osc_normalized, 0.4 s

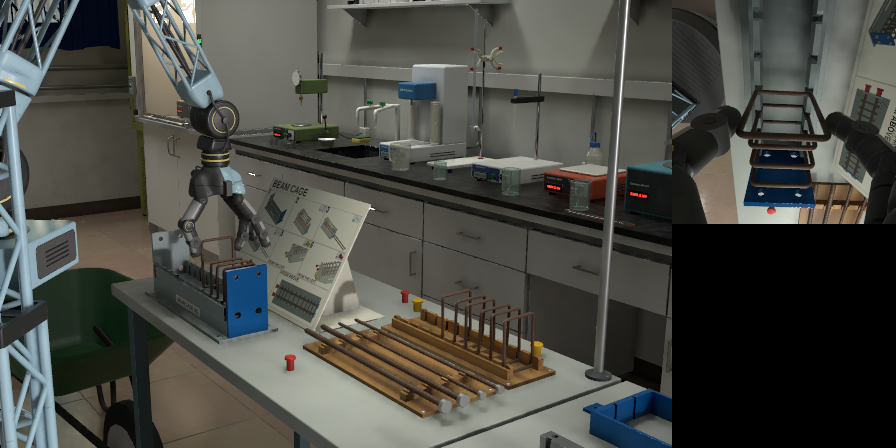R 488 -284 167, 3 3 -100, 68 -73 0, 76, tips 0 -51 176, 30 103 172, 0 48 178, -30 103 172. Base. Camera -1214 -827 621, 96 16 -23, 16 -99 0

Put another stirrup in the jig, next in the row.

[-0.003, -0.003, -0.201, 0.000, -0.007, 0.000, 0.20, 0.000, -0.008, 0.000, 0.000, 0.034, -0.020, 0.000, 0.011, -0.002, 0.000, 0.042, -0.023, 0.000, 0.000, 0.000]
